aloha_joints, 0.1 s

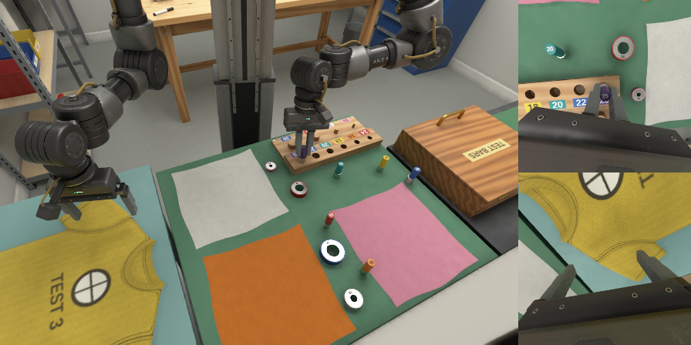R joints 2 0 18 100 -4 -102 -13, 409 -356 879, 0 0 -100, 0 -100 0, 110. L joints 11 31 -84 119 24 -87 61, 256 133 869, 26 0 -97, 0 -100 0, 16. Torso joints 945. Base. Camera 772 -69 1406, -64 10 -76, 12 99 2
[0.192, 0.548, -1.474, 2.081, 0.414, -1.526, 1.072, 0.15, 0.034, -0.006, 0.308, 1.749, -0.076, -1.780, -0.234, 1.00, 0.945, 0.000, 0.000, 0.000]

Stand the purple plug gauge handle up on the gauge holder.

[0.182, 0.545, -1.464, 2.067, 0.415, -1.513, 1.062, 0.10, 0.034, -0.006, 0.308, 1.749, -0.076, -1.780, -0.234, 1.00, 0.945, 0.000, 0.000, 0.000]
